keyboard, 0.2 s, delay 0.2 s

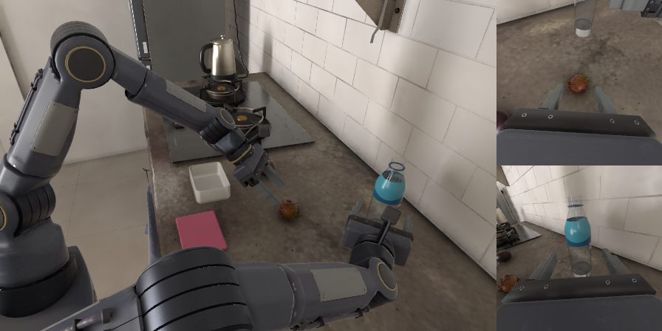R 290 463 522, 45 14 88, 89 0 -45, 88. L 81 513 657, 67 71 -20, -29 0 -96, 60. Camera 586, 1 55 83, 100 -2 0

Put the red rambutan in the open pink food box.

L> d11 f15 s3
